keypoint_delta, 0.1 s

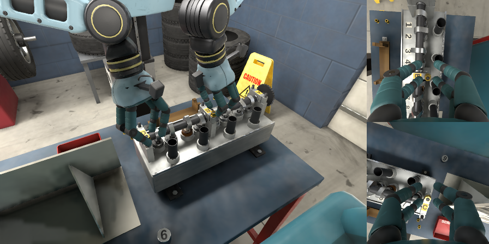R -73 306 309, 20 96 -20, -71 0 -71, 20, tips 19 -18 131, 19 18 131, -19 18 131, -19 -18 131. L 91 306 414, 25 96 15, 51 0 -86, 20, tips 19 18 131, 19 -18 131, -19 -18 131, -19 18 131. Base. Camera 509, 0 66 75, 100 0 0

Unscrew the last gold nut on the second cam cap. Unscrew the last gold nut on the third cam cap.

R510500505480499459449499501t500499500i500500500m500499500r500500500 L497500511486499459533499461t500499500i500499500m500500500r500500500 B500500500
